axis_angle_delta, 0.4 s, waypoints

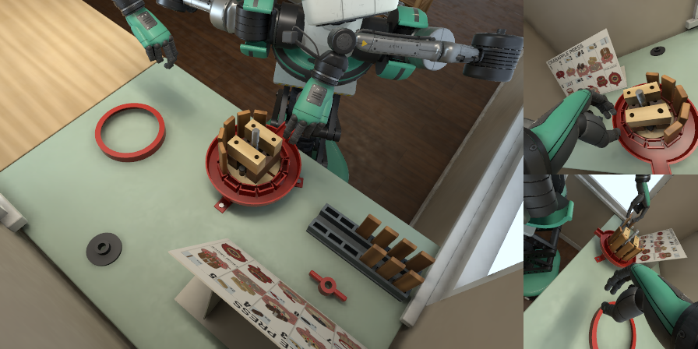R 272 -429 192, 0 0 -100, 51 86 0, 21, tips 15 28 124, 23 64 125, 6 65 126, -10 40 66, -22 39 60. L 451 -60 214, -1 -16 -99, -99 16 -1, 25, tips 15 -27 125, 23 -67 125, 6 -67 126, -10 -40 66, -21 -40 59. Base. Camera 975 -90 895, -50 -3 -87, -16 99 6

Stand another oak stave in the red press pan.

right position: 0.0 0.0 0.0; gripper: 2.1; thumb: 0.0 0.0 0.0; index: 0.0 0.0 0.0; ring: 0.0 0.0 0.0; little: 0.0 0.0 0.0
left position: 8.4 11.5 -1.4; rotation: 0.39 -0.06 -0.92 13.7; gripper: 2.5; thumb: 0.0 0.0 0.0; index: 0.0 0.0 0.0; middle: 0.0 0.0 0.0; ring: 0.0 0.0 0.0; little: 0.0 0.1 0.0
base: 0.0 0.0 0.0
